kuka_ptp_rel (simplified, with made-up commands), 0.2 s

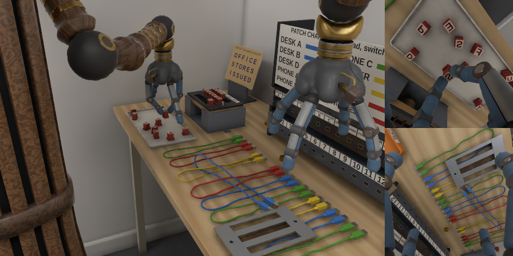R joints 100 91 -122 133 68 -66 -53, 359 -499 216, 0 0 -100, 0 100 0, 195, tips 0 -110 179, 109 0 179, 0 109 179, -109 0 179. L joints -93 45 115 118 -40 -94 -52, 465 134 81, 0 0 -100, -95 32 0, 13, tips 0 16 179, 137 0 165, 0 -16 179, -137 0 164. Torso joints 517. Camera -273 -792 550, 62 66 -42, 73 -69 0

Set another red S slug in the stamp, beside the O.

R: PTP_REL {A1 -0.07, A2 -0.02, A3 0.02, A4 -0.01, A5 0.01, A6 -0.04, A7 0.05}
L: PTP_REL {A1 2.58, A2 -4.93, A3 -9.16, A4 -1.31, A5 1.06, A6 -6.79, A7 -13.39}
L: GRIP(0.0)
